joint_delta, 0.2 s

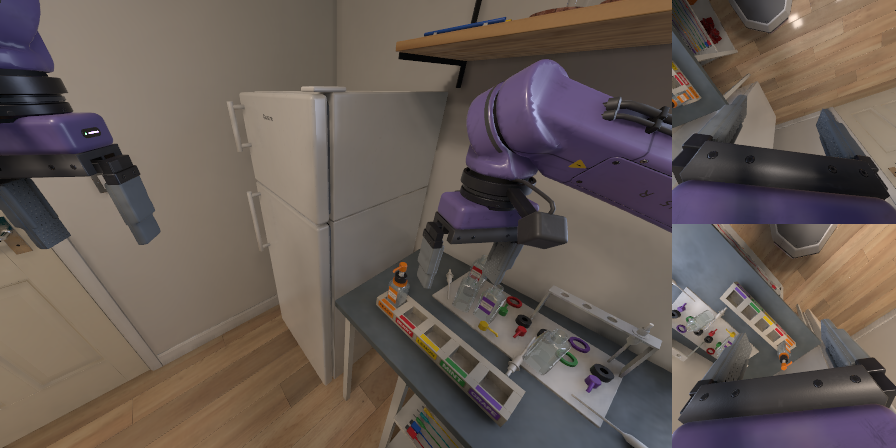R joints 150 51 72 106 8 -140 110, 368 -208 443, 0 0 -100, 0 100 0, 94. L joints 170 39 49 86 27 -152 100, 379 250 534, 0 0 -100, 0 100 0, 94. Torso joints 716. Base. Head -5 31. Camera 139 -7 675, 85 -7 -51, -8 -100 0

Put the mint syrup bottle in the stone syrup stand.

R499499500499500500499500 L499500500499500500499500 B557500500
